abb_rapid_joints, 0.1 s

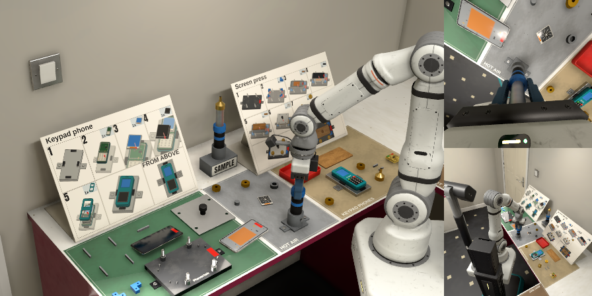R joints 21 -3 139 0 44 -13, 335 -108 121, -1 0 -100, -15 -99 0, 38. Torso joints 434. Base. Camera 535 1407 1223, 1 -84 -54, -100 -3 3
MoveAbsJ [21.3,-3.2,139.5,-0.1,44.3,-12.9], vmax, fine, tool0;
g_MoveTo 37.9;
Set_torso [433.6];
Set_base [0.0,0.0,0.0];

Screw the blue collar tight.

MoveAbsJ [21.6,-3.2,139.3,0.3,44.4,16.5], vmax, fine, tool0;
g_MoveTo 0.0;
